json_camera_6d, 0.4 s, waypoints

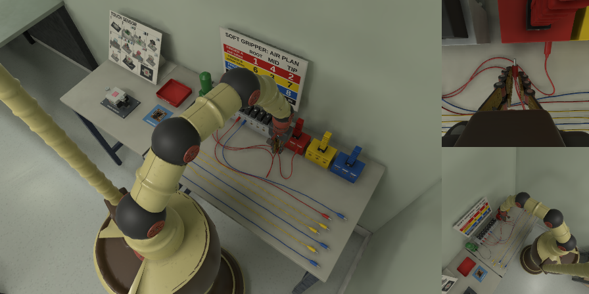R 265 11 1402, 9 53 85, 80 46 -37, 12. Base. Camera 2135, -9 -52 -85
{"arm": {"position": [0.265, 0.011, 1.402], "rotation": [0.589, -0.713, 0.381, 0.803, 0.464, -0.373], "gripper": 0.012}, "base": [0.000, 0.000, 0.000]}

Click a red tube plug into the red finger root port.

{"arm": {"position": [0.277, 0.005, 1.419], "rotation": [0.581, -0.722, 0.377, 0.809, 0.460, -0.366], "gripper": 0.000}, "base": [0.000, 0.000, 0.000]}
